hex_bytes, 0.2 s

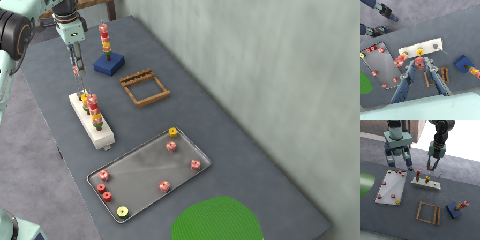R -329 771 957, 0 100 -1, -51 1 86, 28. Base. Camera 1042, 0 73 68, 100 -1 0

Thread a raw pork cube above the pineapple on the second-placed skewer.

80A809883800800800D31800800800
